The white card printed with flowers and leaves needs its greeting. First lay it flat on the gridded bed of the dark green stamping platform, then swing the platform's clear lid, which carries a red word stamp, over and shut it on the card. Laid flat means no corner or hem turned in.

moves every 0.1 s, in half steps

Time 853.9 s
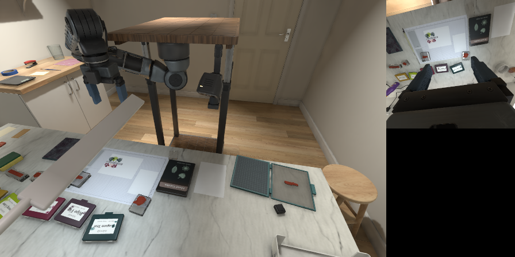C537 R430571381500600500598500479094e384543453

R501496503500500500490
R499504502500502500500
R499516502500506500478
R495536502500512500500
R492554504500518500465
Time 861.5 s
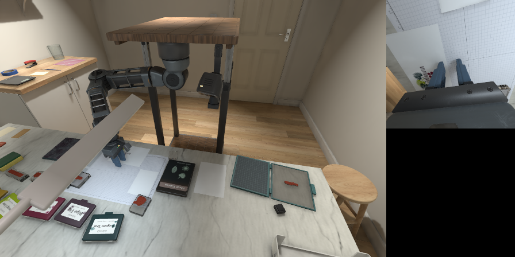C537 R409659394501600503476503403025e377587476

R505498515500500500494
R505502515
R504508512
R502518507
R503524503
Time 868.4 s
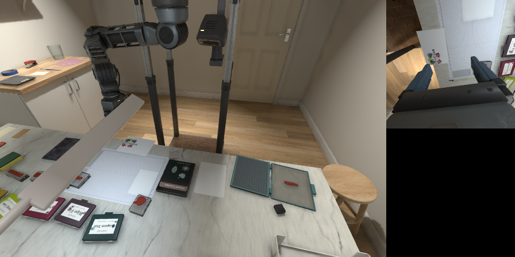C537 R415613411499600496483496401094e380539496

R501454503e500458500
R501458503e500462500
R501464503e502466501
R501462503e502462501
R502460501e500462500
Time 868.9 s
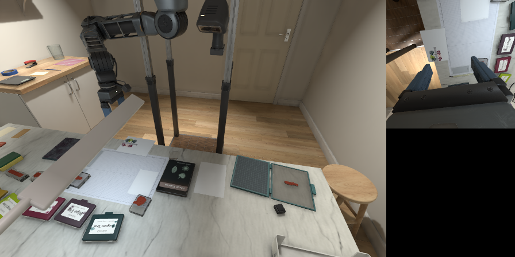C537 R415603412499600496483496401094e380529496

R502466501e500468500
R502476501e499478502
R501486503
hold
hold
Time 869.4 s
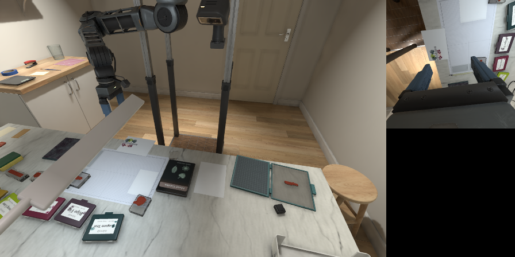C537 R415599411499600496483496401094e380524496

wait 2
R504496501
R504494499498502499500
R506492496498504499500
R510490491497508497500e501512498
R514488486496512494500e503524497
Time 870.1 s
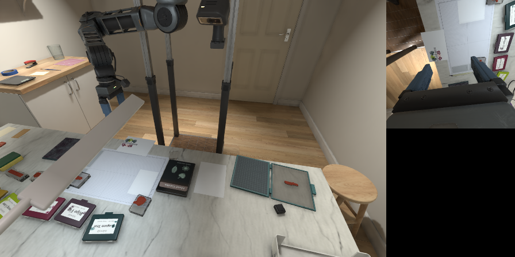C537 R416599410500600495480495402094e380525495

R517486483494516494500e503526497
R518484479494520494500e503530492
R522480474493524491500e503532491
R525476471491528488500e505538491
R525472471492532487500e508546490
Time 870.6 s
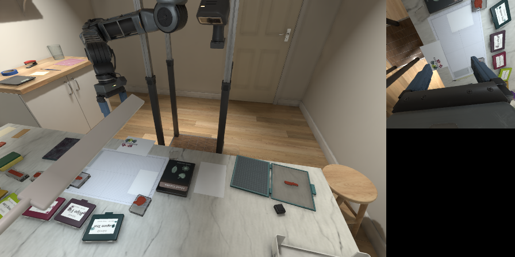C537 R420595404506599488461491408094e381533494

R526470469493536485500e510554489
R527466467492538482500e513556488
R529462466492542480500e514558486
R529460468493544478500e516562485
R528458470492548474500e522566485
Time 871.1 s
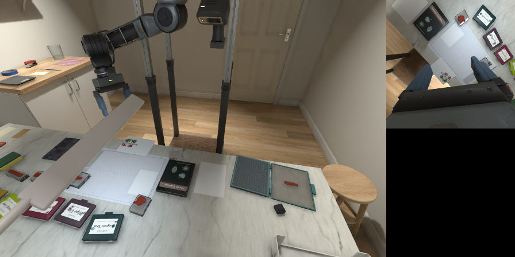C537 R427587395516596477430495429094e385548490

R527456473494550470500e526568486
R524454475496552469500e528570482
R521452478498554465500e533572480
R519452483501554462500e537572479
R515452486502556458500e543574479
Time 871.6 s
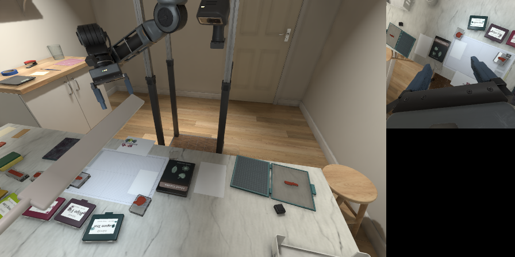C537 R433575388529588463407518469094e392566486

R512454491504558455500e549574477
R508456496506560453500e553576477
R504456501509560450500e558574474
R497460503510562448500e563572474
R486464503507566450500e567570473
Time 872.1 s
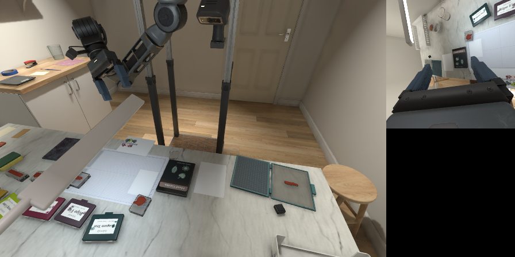C537 R434564387541575449420557520094e406585480

R473468505507570451500e572568471
R461474507507574451500e578564466
R452486515508578448500e584560468
R451498523509578446500e587556472
R451510531510578444500e592552476
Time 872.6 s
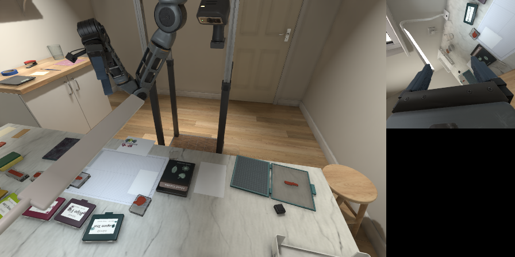C537 R424560390531562428482578560094e427601472

R454522534506570447500e595548479
R454534532500554460500e595542483
R454544528492538476500e600538489
R453552524487526493500e600530493
R455562524486518503500e602524494
